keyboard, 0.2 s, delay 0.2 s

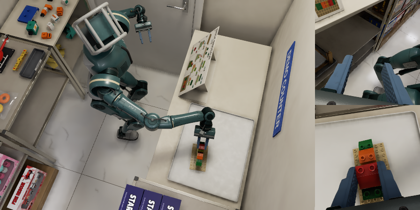R 173 1594 428, -13 75 -65, -98 -1 18, 31. L -153 1598 1161, 19 47 -87, -98 0 -21, 46. Base. Camera 1741, -4 92 40, 100 5 0

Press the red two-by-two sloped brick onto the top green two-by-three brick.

R> f8 i1 x31
